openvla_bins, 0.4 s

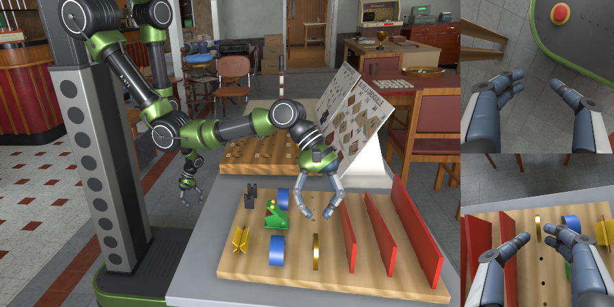R 194 129 703, -6 98 -17, -98 -2 22, 21, tips 0 -20 145, 12 18 147, -12 19 147. L -193 261 1675, 26 93 25, -96 29 -7, 40, tips 0 29 146, 12 -28 147, -12 -28 147. Base. Camera 1284, -7 -91 -40

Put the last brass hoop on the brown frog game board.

129 134 131 128 128 128 43 128 128 128 128 128 128 128 128 128 128 128 128 128 128 128 81 128 128 128 128 128 128 128 128 128 128 128 128
